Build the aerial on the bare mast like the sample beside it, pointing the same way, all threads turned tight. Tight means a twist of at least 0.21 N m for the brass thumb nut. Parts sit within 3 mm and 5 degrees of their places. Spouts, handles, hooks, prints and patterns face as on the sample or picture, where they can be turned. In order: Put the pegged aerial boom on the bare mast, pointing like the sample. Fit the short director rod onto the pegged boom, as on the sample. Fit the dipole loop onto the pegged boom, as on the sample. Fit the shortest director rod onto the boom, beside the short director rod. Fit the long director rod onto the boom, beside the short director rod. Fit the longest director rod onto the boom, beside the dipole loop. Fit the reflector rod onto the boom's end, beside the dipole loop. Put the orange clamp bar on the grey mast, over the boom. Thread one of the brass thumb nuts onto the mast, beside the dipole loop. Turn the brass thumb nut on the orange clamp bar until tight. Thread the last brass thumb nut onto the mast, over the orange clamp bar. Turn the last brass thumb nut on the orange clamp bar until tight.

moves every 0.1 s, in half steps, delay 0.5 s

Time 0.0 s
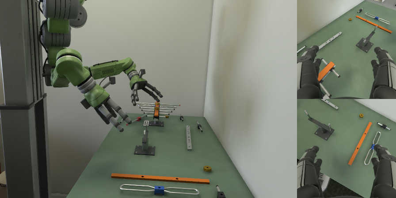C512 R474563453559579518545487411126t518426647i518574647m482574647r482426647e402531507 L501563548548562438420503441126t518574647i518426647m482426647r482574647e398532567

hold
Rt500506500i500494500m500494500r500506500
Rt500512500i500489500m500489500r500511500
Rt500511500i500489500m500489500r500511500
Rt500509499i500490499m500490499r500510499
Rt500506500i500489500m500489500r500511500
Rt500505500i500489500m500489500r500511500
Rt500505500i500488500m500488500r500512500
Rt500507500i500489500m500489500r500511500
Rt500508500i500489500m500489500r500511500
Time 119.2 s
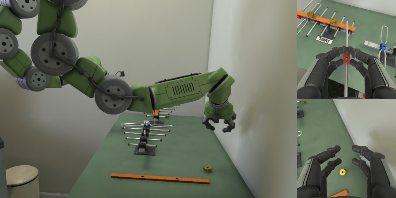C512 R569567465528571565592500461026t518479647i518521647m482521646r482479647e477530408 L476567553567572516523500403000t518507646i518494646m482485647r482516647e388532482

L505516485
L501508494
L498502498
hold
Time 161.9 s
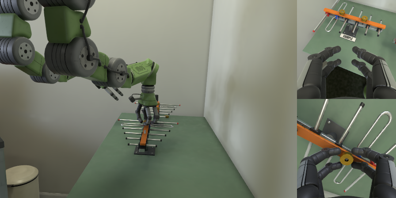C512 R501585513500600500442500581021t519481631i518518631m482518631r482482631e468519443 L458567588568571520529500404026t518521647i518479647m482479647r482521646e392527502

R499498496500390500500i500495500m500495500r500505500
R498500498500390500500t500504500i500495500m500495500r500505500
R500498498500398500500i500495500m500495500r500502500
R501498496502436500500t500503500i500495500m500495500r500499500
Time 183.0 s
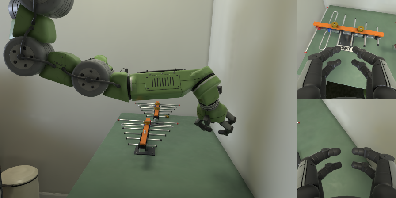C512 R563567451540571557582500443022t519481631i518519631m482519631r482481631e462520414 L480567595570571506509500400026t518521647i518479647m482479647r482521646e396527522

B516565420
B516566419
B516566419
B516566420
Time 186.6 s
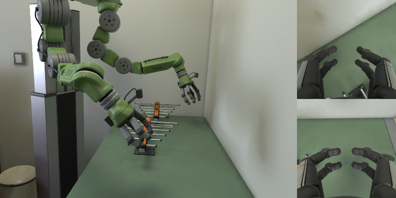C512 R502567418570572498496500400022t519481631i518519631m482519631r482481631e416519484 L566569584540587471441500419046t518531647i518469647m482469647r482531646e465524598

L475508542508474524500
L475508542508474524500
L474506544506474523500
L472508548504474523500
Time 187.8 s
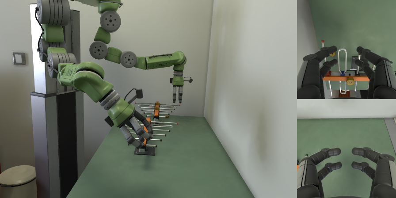C512 R502567418570572498496500400022t519481631i518519631m482519631r482481631e416519485 L546576617501600500494500400046t518531647i518469647m482469647r482531646e470515601

L492500513e498504502
L497498504e500500500
Le500500500
hold
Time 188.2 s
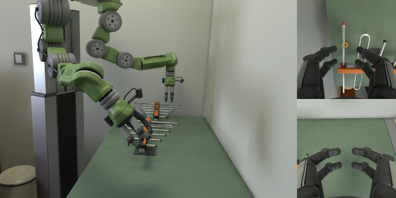C512 R502567418570571498496500400022t519481631i518519631m482519631r482481631e416519484 L535578633500600499494499400046t518531647i518469647m482469647r482531646e464517604

Re500488500 L498500500e500490500
L498506500
L500514500
L500528502
L501534504502500500500
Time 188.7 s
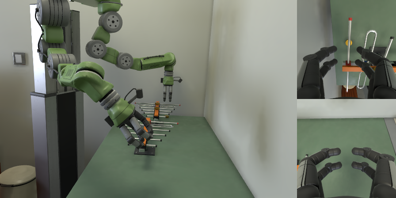C512 R502567418570572498496500400022t519481631i518519631m482519631r482481631e416519484 L534578636500600500494500400046t518531647i518469647m482469647r482531646e463518605

L501536508
L500534512
L500530512
L500528512
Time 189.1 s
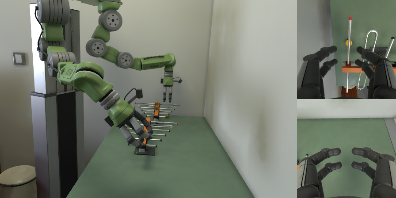C512 R502567418570572498496500400022t519481631i518519631m482519631r482481631e416518484 L534580636500600500494500400046t518531647i518469647m482469647r482531646e463517605

L500526512
L498524512
L498524510
L499526506
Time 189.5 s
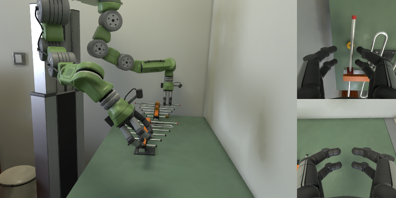C512 R502567418570572498496500400022t519481631i518519631m482519631r482481631e416518484 L534588637499600500494500400046t518531647i518469647m482469647r482531646e464520606

L498526502
L498524498
L497524495
L497524491
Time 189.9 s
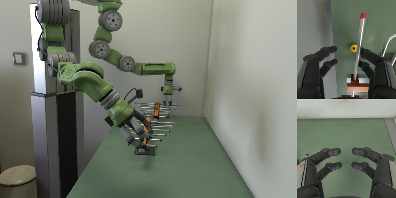C512 R502567418570572498496500400022t519481631i518519631m482519631r482481631e416518484 L534594640499600500494500400046t518531647i518469647m482469647r482531646e466522607

L498524489
L498522489t500497500i500503500m500503500r500498500
L497518491t500495500i500505500m500505500r500495500
L497514493t500495500i500505500m500505500
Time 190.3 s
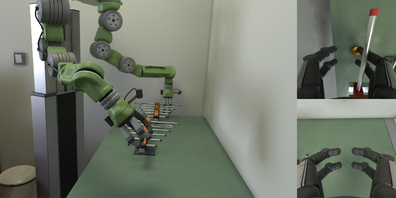C512 R502567418570572497496500400022t519481631i518519631m482519631r482481631e416518484 L535600641499600500494500400046t518531647i518469647m482469647r482531646e466524607

L498510498t500495500i500505500m500505500r500501500
L500502500t500495500i500505500m500505500
Lt500495500i500505500m500505500
Lt500495500i500505500m500505500
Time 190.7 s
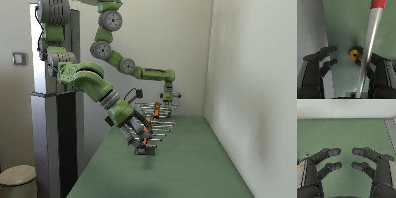C512 R502567418570572497496500400022t519481631i518519631m482519631r482481631e416518484 L534605638500600500494500400045t518531647i518470647m482470647r482530646e466526607

L498500500t500495500i500505500m500505500
Lt500494500i500505500m500505500
L498500500t500494500i500505500m500505500
L498500500t500494500i500505500m500505500
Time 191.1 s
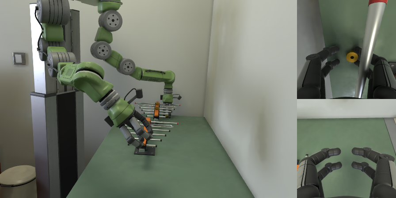C512 R502567418570572498496500400022t519481631i518519631m482519631r482481631e416518484 L534607637500600500494500400031t519523647i518477647m482477647r482529646e466526606

Lt500494500i500505500m500505500
Lt500494500i500505500m500505500
L498500500t500494500i500505500m500505500
Lt500494500i500505500m500505500
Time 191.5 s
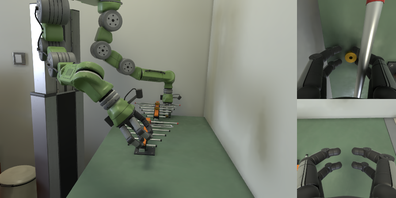C512 R502567418570572498496500400022t519481631i518519631m482519631r482481631e416518484 L534607637500600500494500400019t519517647i518483647m482483647r482530646e466526606

Lt500494500i500505500m500505500
Li500505500m500506500
Lt500497498i500504498m500504498r500496500
Lt500493496i500509495m500508495r500490498
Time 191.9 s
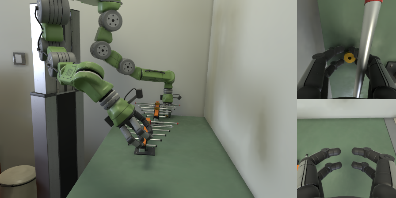C512 R502567418570572498496500400022t519481631i518519631m482519631r482481631e416518484 L534607637500600500494500400006t519511647i518488647m482488647r482530646e466526606

Lt500491494i500512493m500511493r500486497
L500500500m500509495
Lt500492497i500511496m500506498r500494499
Lt499494498i500509497m500503500r500497500
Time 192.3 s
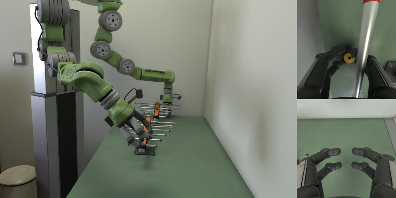C512 R502567418570572498496500400022t519481631i518519631m482519631r482481631e416518484 L534607637500600500494500400000t519506648i518492647m482493647r482530646e466526606

hold
L498500498t499493497m500503499
Li500510496r500496499
hold
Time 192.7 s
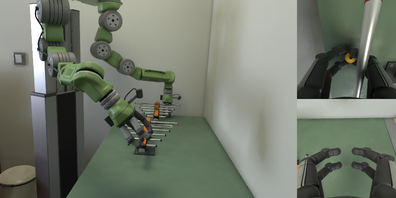C512 R502567418570572497496500400022t519481631i518519631m482519631r482481631e416518484 L534607637500600500494500400000t519505646i518494646m482499643r482522645e466526606

hold
Re500488498 L506500501t500492497m500504498e510488504
L516500501i500511495r500495498
L531500499i500512495m500505498r500494498
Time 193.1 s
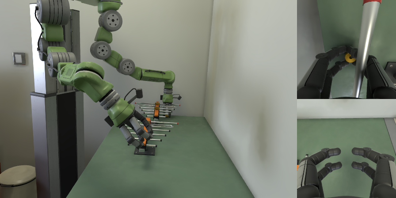C512 R502567418570572498496500400022t519481631i518519631m482519631r482481631e416518484 L534607637500600500494500400000t519505646i518493646m482499644r482522646e466526606

L541500497t499491496
L547500498i500513494m500506497r500493498
L549500498
L549500496t499492497i500511495m500504498r500496499
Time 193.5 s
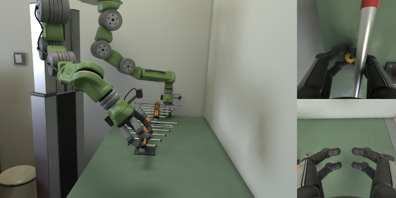C512 R502566418570572498496500400022t519481631i518519631m482519631r482481631e416517484 L535607637500600500494500400000t519504647i518493647m482500644r482522646e467525606

L549500496m500503499
L547500498
L547500496i500513495m500505498r500495499
L546500490t500492496i500514494m500506497r500494498
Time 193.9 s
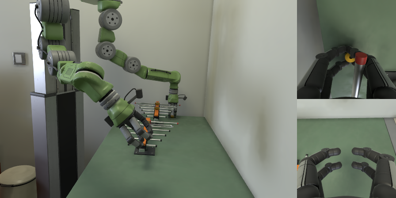C512 R502567418570572498496500400022t519481631i518519631m482519631r482481631e416516484 L545607636499600501494500400000t519504647i518493647m482500644r482521645e474524608

L545500485
L542500479t499491496i500515494m500506497r500493498
L537500476r500492498
L528500480t499501498i500504497m500496500r500498499
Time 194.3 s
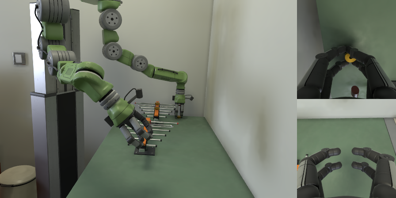C512 R502567418570572498496500400022t519481631i518519631m482519631r482481631e416516484 L555607635499600500494500400000t519503647i518493647m482500644r482521645e485521611

L518500489t499520501i500484500m500476503r500509501
Lt499526500i500471500m500464502r500516501
Lt499531501i500471501m500468502r500515501
Lt499527499i500478500r500511500
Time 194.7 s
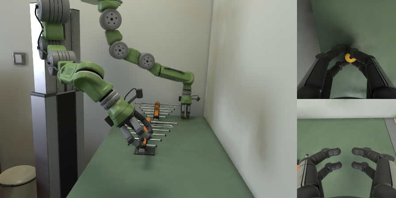C512 R502567418570572497496500400022t519481631i518519631m482519631r482481631e416516484 L565607632499600500494500400000t519504647i518493647m482501644r482521645e495517612

Lt499520498i500485499r500506500
L498496500t499514498i500490499
L500490500t499504500i500499500m500499500
L500482500t499491501i500510500m500506499r500493500
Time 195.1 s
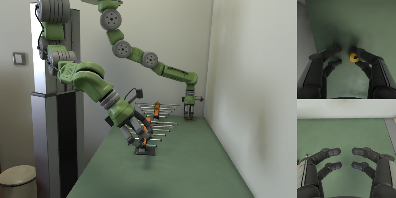C512 R502567418570572497496500400022t519481631i518519631m482519631r482481631e416516484 L569607629500600500494500400031t519523647i518476647m482475647r482533646e500515611

L498478500t499484501i500517499m500514498r500488499
L496472499t499484499i500517498m500515497r500488498
L496470497t499491499i500509498m500509498r500494499
L497476495t499498500i500500501m500499500r500503501
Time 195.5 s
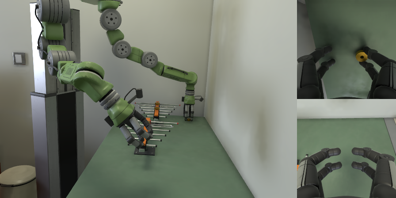C512 R502567418570572497496500400022t519481631i518519631m482519631r482481631e416516484 L569607629500600500494500400075t519548645i518457646m482463647r482542646e500515611

L499482496t499502501i500494502m500494502r500508502
Lt499503501i500493502m500493502r500509502
Li500494500m500494501r500508501
Lt499501500i500495500m500495500r500507500
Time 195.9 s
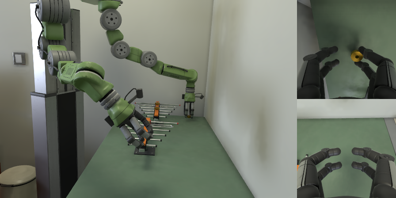C512 R502567419570572497496500400022t519481631i518519631m482519631r482481631e416516484 L569602629500600501494501400044t519534646i518474645m482476644r482527645e498514611

Lt499499500m500494501r500502500
Lt499494500i500505500m500505500r500497500
Lt499490499i500511499m500512499r500491499
Lt499488498i500515497m500516497r500487498
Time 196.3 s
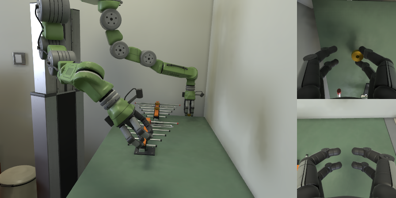C512 R502567418570572497496500400022t519481631i518519631m482519631r482481631e416516484 L569599628500600501494500400052t519537647i518469646m482471646r482532646e497514610

Lt499489498i500514497m500514497r500487498
Lt499491498i500511497m500512497r500489497
Lt499492498i500509498m500509498r500491498
Lt499493499i500507499m500507499r500493499
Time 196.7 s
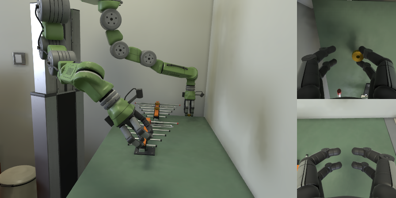C512 R502567419570572497496500400022t519481631i518519631m482519631r482481631e416516484 L569599629500600500494500400050t519534647i518469646m482470646r482533646e498513610

hold
Lt499495500i500505500m500505500r500496500
Lt499495500i500505500m500505500r500496500
L498502500498500498500t499495499m500505499r500496499
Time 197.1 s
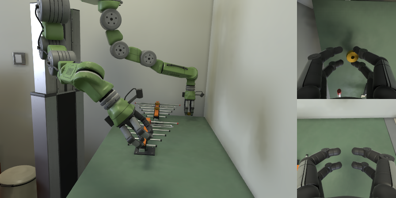C512 R502567418570572497496500400022t519481631i518519631m482519631r482481631e416516484 L569599629500600500494500400021t519521645i518485643m482487643r482518644e498513610

L498510500t499494499i500505499m500505499r500496499
L496522499
L498528500t499495498i500506498m500505499r500496499
L498526500t499494498i500506498r500495499
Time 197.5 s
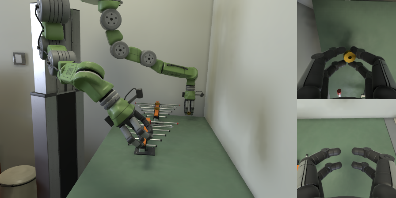C512 R502567418570572497496500400022t519481631i518519631m482519631r482481631e416516484 L569599629500600500494500400008t519515644i518491642m482493643r482511643e498513610

L498518500
L496512499
L498508500i500507498m500505498r500494498
L498504500t499500500i500501500m500499500r500499500
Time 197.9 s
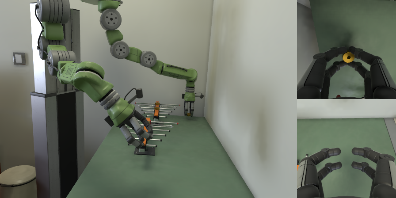C512 R502567418570572497496500400022t519481631i518519631m482519631r482481631e416516484 L569604629500600500494500400003t519512645i518493643m482496643r482510643e498515611

L497500495t499509501i500489502m500486502r500510502
L497500493t499515502i500481503m500478503r500516503
L497500493t499515502i500481503m500480503r500517503
L497502493t499513502i500486502m500487502r500514502
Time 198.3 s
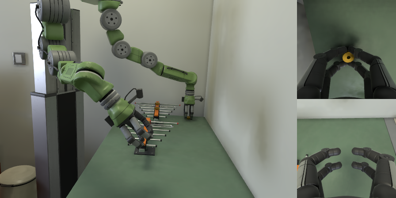C512 R502567419570572497496500400022t519481631i518519631m482519631r482481631e416516484 L569607628500600500494500400002t520511645i518493644m482496643r482510644e499515611

L495504493t498508501i500490501m500491501r500511501
L497504495t498505500i500492500m500492501r500509501
L496504497i500494500r500507501
Lt499500499i500499500m500498500r500503500
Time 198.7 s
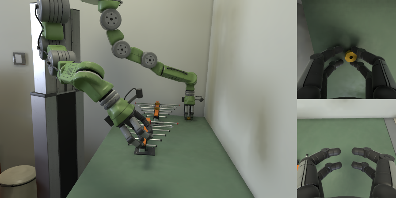C512 R502567418570572497496500400022t519481631i518519631m482519631r482481631e416516484 L569607628501600500494500400023t519521646i518482646m482482646r482519646e499516610

Lt499493499i500508499m500506499r500494499
Lt499489498i500515497m500512497r500488497
Lt499489498i500516497m500514497r500486497
Lt499489497i500515496m500514496r500486496
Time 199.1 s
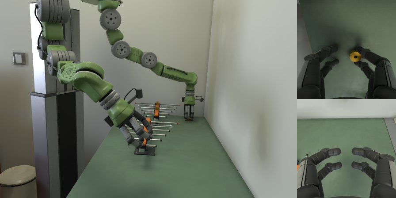C512 R502567418570572498496500400022t519481631i518519631m482519631r482481631e416516484 L569607626501600500494500400044t519531647i518471646m482473646r482528646e499516610

Lt499484495i500518493m500518493r500483494
L498500502502500502500i500515494m500515494r500487495
Lt500487496i500514495m500514495r500488496
L498498500t500487496i500514495r500490497
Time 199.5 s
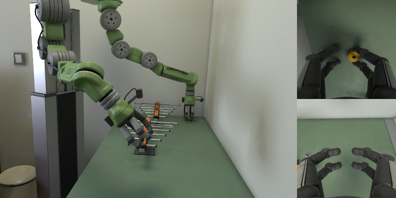C512 R502567418570572497496500400022t519481631i518519631m482519631r482481631e416516484 L569607626501600500494500400030t519525646i518479645m482480645r482521644e499516610

Lm500512495r500489496
Lt499490497i500513495m500510497r500491497
Lt499492498i500511496m500507498r500493498
L498500502t499494498i500508497m500506498r500494498
